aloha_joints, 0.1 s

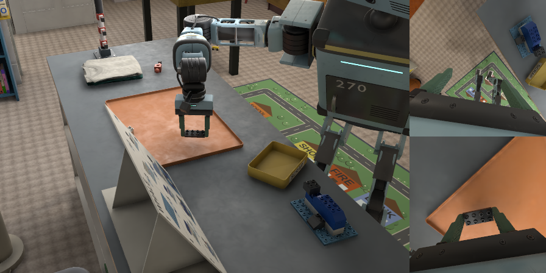R joints 105 83 -73 114 87 -89 7, 429 -442 54, 0 1 -100, 42 -91 0, 63. L joints 151 48 -93 117 -66 97 -110, 428 204 235, 0 0 -100, 0 -100 0, 110. Torso joints 308. Base. Camera 1421 111 780, -74 -39 -55, -46 89 0
[2.640, 0.839, -1.630, 2.040, -1.144, 1.692, -1.924, 1.00, 1.831, 1.441, -1.281, 1.997, 1.523, -1.554, 0.119, 0.57, 0.308, 0.000, 0.000, 0.000]

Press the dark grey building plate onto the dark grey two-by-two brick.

[2.637, 0.840, -1.631, 2.040, -1.146, 1.690, -1.925, 1.00, 1.912, 1.384, -1.233, 2.020, 1.576, -1.674, 0.155, 0.48, 0.309, 0.000, 0.000, 0.000]
